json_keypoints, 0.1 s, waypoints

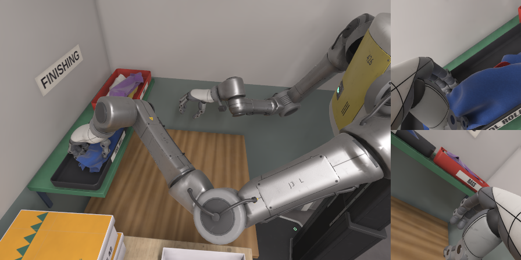R 622 -81 295, 34 -2 -94, 94 2 34, 39, tips 14 23 134, 25 78 135, 7 79 135, -11 79 131. L 797 293 352, 5 -6 -100, -98 -21 -4, 41, tips 14 -22 134, 25 -79 136, 7 -80 135, -11 -80 132. Base. Camera 363 647 885, 22 -71 -66, -94 -33 4
{"right": {"points": [581.5, -79.4, 408.2, 594.4, -81.9, 285.3, 649.9, -80.6, 305.3], "thumb": [14.1, 23.2, 134.3], "index": [25.1, 78.2, 135.1], "middle": [6.6, 78.6, 135.4], "ring": [-11.4, 79.4, 131.5]}, "left": {"points": [790.8, 299.8, 471.7, 767.5, 286.2, 350.9, 826.8, 298.8, 353.3], "thumb": [14.0, -22.5, 133.9], "index": [25.0, -79.1, 135.6], "middle": [6.9, -79.6, 134.9], "ring": [-11.5, -80.3, 131.5]}, "base": [0.0, 0.0, 0.000]}

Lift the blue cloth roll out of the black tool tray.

{"right": {"points": [580.8, -79.9, 407.9, 594.0, -82.3, 285.1, 649.2, -81.0, 305.0], "thumb": [13.8, 23.1, 134.3]}, "left": {"points": [790.0, 299.3, 471.7, 768.8, 286.3, 350.8, 825.8, 298.1, 353.6], "thumb": [13.8, -23.3, 133.9], "index": [25.0, -76.7, 135.6], "middle": [5.9, -79.6, 134.9], "ring": [-11.5, -75.3, 131.5]}, "base": [0.6, 0.4, -0.001]}
